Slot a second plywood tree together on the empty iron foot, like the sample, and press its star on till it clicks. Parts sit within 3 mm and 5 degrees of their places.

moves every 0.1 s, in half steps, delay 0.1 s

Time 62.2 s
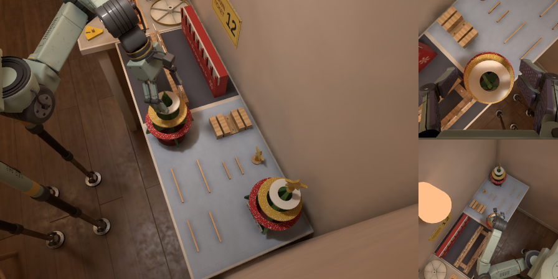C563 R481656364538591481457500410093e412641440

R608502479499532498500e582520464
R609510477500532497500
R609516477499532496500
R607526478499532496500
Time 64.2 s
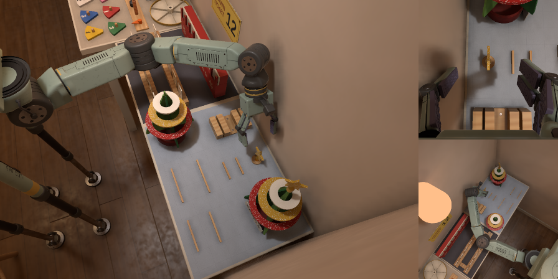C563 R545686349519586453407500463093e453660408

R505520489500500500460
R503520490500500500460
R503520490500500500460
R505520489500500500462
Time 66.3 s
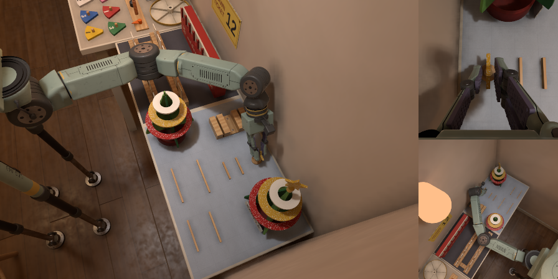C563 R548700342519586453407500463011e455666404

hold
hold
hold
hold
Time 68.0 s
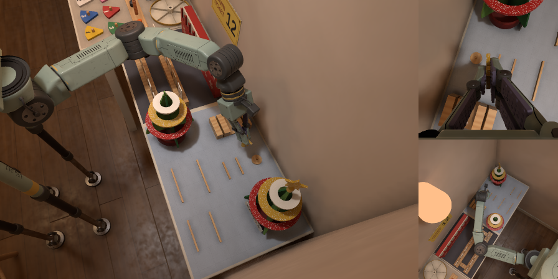C563 R529676346535587464427501431005e441655423

R411434519500448503500
R411436519500446503500
R412438518500446503500
R412438518500444503500
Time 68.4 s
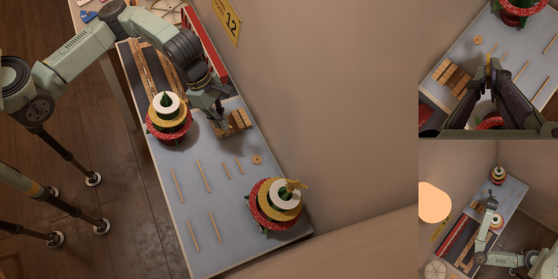C563 R510662350545587479457500410005e431642430

R416440516501444502500
R419444514501446502500
R414442514500444500500
R410440518500446500500
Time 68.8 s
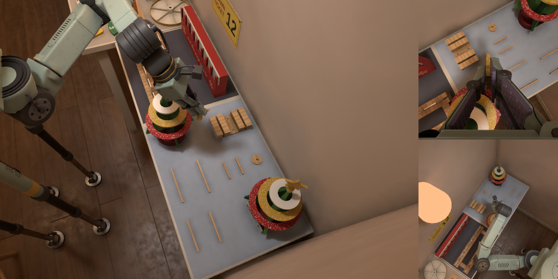C563 R493650353550587498495500400005e422626430

R414444517500450500500e462434485
R422450514500456500500
R441462510501466502500
R459472507501476502500
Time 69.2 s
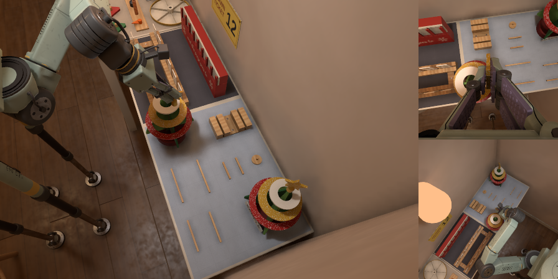C563 R476640356549586514528499404005e415615427

R478486503
hold
hold
hold
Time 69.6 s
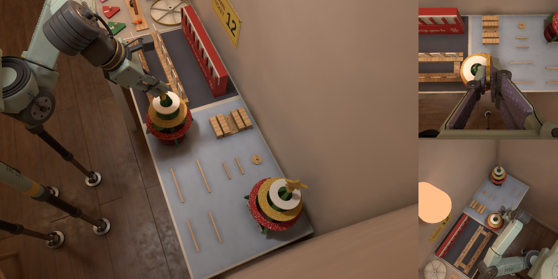C563 R472637357548586518535500406005e413612426

R500498517500498500500
R501498536
R503502542
R503506535501500502500
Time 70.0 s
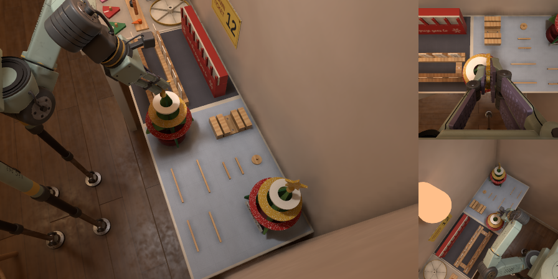C563 R472637361547586518536500407005e410615430

R502510520
R500512510
R500516503
R500516500
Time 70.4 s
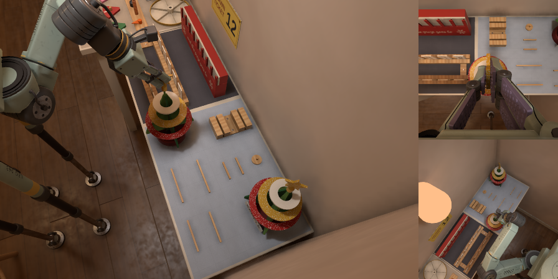C563 R472639365547586519536501407005e409617431

R499516498
R500514500
R500508500
hold
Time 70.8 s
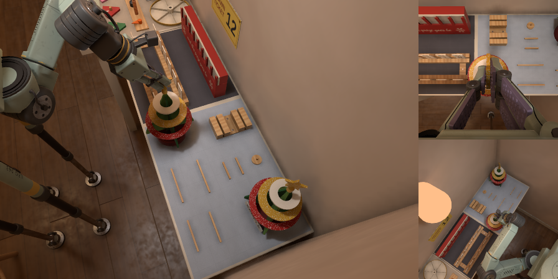C563 R472642365547586519536501407005e409618432

hold
R500500500
hold
R500506500
R500516500
R500522500e506514505
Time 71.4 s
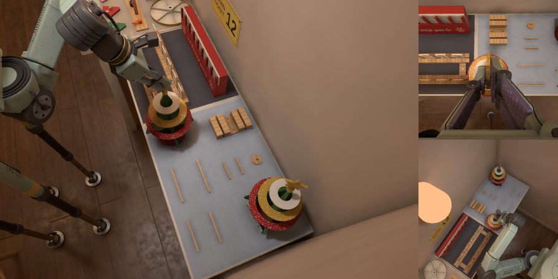C563 R472643365547586519536501407005e409618432

R500524500
R500524500
hold
hold
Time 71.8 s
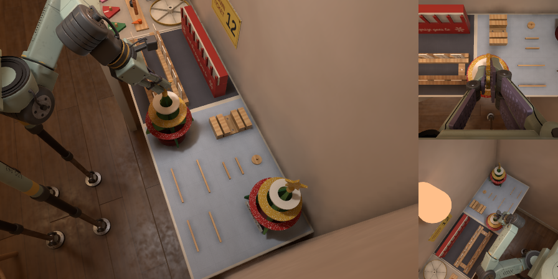C563 R472645365548586519536500407005e410619433

R503514500
R503508500
R504500502
R501494502
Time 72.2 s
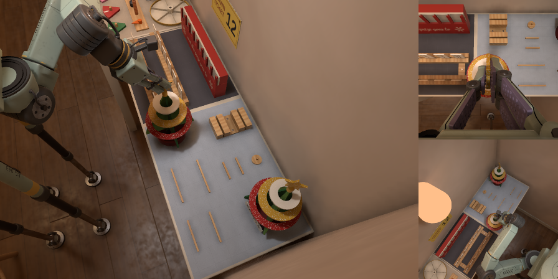C563 R472645365547586519536501407005e410619433

hold
hold
R500498500
hold
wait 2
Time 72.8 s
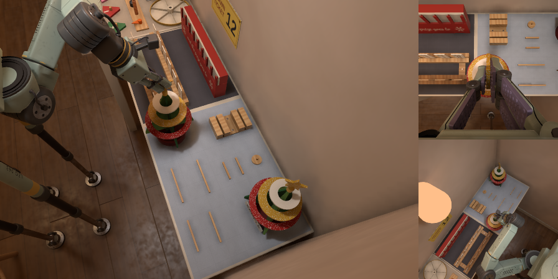C563 R472644365547586519536501407005e410619432

R500498500
R499498498
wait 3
R500502500
R500504500
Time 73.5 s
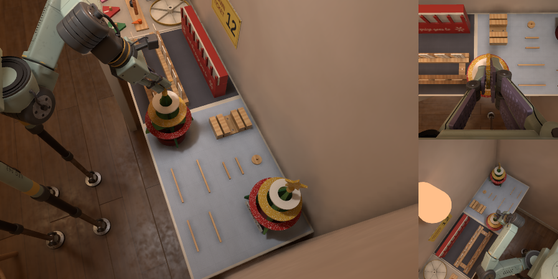C563 R472644365547586519536501407005e410619432

R500504500
hold
hold
R500500500498500501522
hold
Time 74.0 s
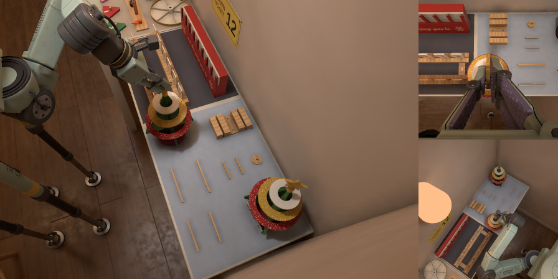C563 R472644365547586519536501407005e410619432

R500500500500500500500
hold
hold
hold
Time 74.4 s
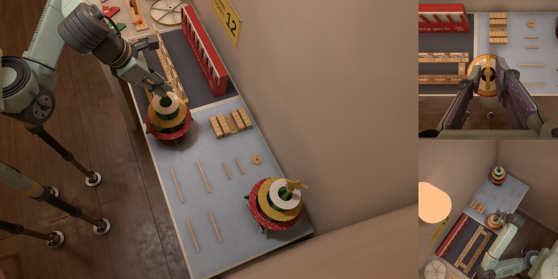C563 R472644365547587518536501407027e410619433

hold
hold
R489482495
R479462491
R466444487
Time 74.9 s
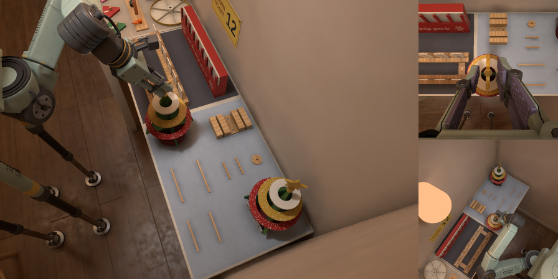C563 R471642364547587518536500407028e409617432

R461440486
R454442484
R450446482
R458458483e494476485
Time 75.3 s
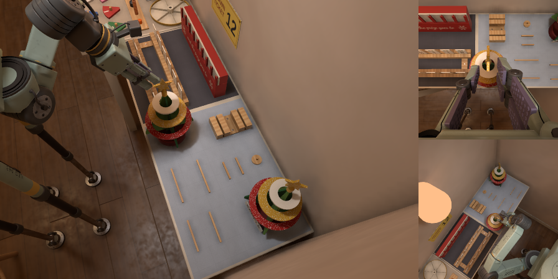C563 R464632362547586518536500407028e407612429

R471470486e499484488
R485486493
hold
hold
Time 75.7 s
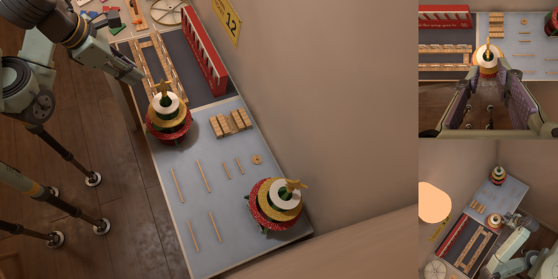C563 R457625359547586518536500407028e406608427

hold
hold
hold
hold
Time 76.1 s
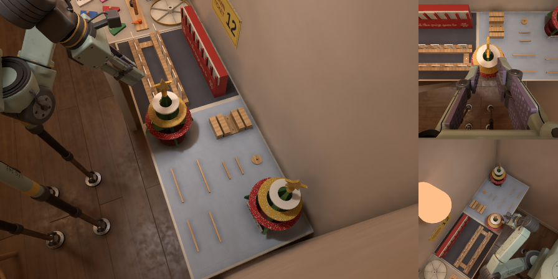C563 R457625359547587519536501407028e406608427

hold
hold
hold
hold
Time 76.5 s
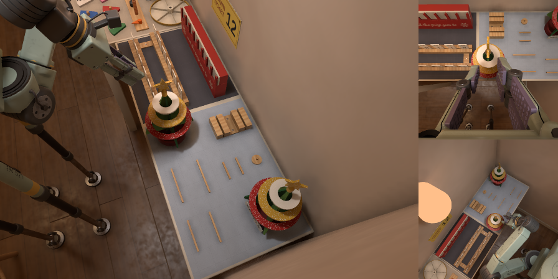C563 R457625359547587519536501407028e406608427

done
